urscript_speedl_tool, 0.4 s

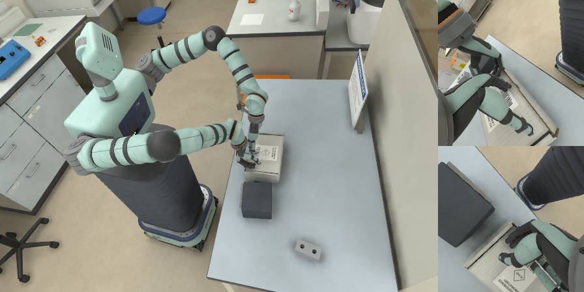R 10 874 577, 75 64 -18, -62 77 14, 21, tips 13 22 104, 18 57 105, 3 55 105. L 14 876 694, 7 97 23, 24 -24 94, 81, tips 13 8 104, 18 -87 105, 3 -88 105. Base. Camera 1762, -12 78 61, 99 16 0

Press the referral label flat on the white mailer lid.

speedl(in_tool([0.000, 0.000, 0.000, 0.00, 0.00, 0.00]), a=5) # right
rq_move(179) # right
set_thumb([0.000, 0.000, 0.000]) # right
set_index([0.000, 0.000, 0.000]) # right
set_middle([0.003, 0.003, 0.002]) # right
speedl(in_tool([-0.106, -0.033, -0.009, 0.00, 0.00, 0.00]), a=5) # left
rq_move(0) # left
set_thumb([0.000, 0.000, 0.000]) # left
set_index([0.000, 0.000, 0.000]) # left
set_middle([0.002, 0.001, 0.003]) # left
set_base([0.000, 0.000, 0.000])
